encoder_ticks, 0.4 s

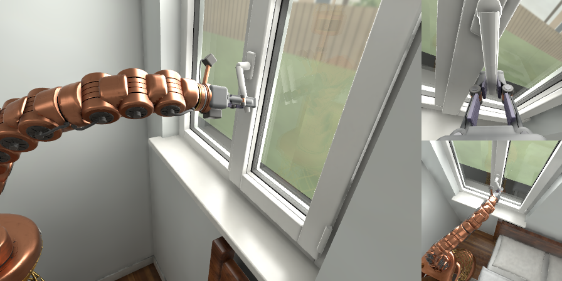R joints 3 10 16 8 12 13 111, 779 -309 1483, 97 -10 -20, 1 -88 48, 16. Torso joints 631. Camera 339 -787 1716, 50 72 -48, 84 -54 7
2087,2157,2232,2144,2180,2200,3314,16,631

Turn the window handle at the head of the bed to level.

2083,2165,2233,2128,2170,2196,3117,0,631
